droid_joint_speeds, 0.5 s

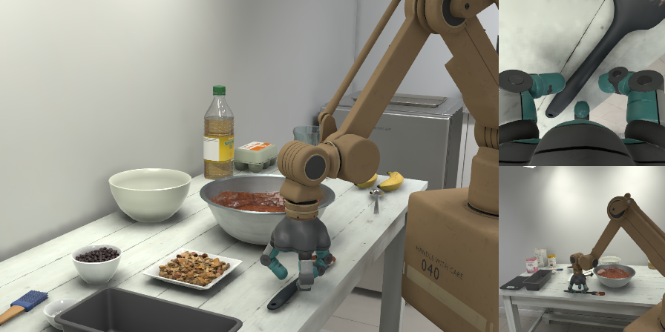R joints -12 44 144 0 90 -126, 570 113 23, 0 0 -100, -74 67 0, 46, tips 0 -33 110, 29 17 109, -29 17 109. Torso joints 17. Camera 1008 1111 509, -31 -92 -25, -95 32 2

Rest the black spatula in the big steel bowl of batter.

[0.00, 0.06, 0.05, 0.00, 0.00, 0.00, 0.66, 0.000, 0.000, 0.000, 0.000, 0.000, 0.000, 0.000, 0.000, 0.000, 0.000]
